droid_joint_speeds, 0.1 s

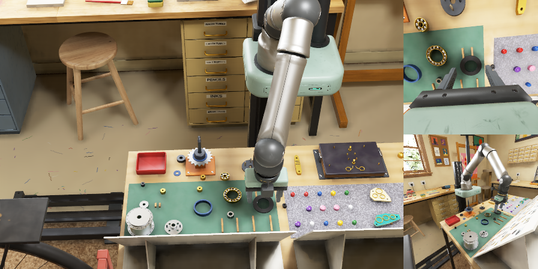R joints -1 48 -16 90 13 52 -19, 580 -98 40, -13 0 -99, 0 100 0, 69. Torso joints 532. Base. Camera 1534 -255 1266, -70 -1 -71, 2 100 -3

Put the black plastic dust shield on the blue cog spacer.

[0.02, 0.10, 0.03, 0.01, 0.02, -0.11, -0.01, 0.37, 0.000, 0.000, 0.000, 0.00]
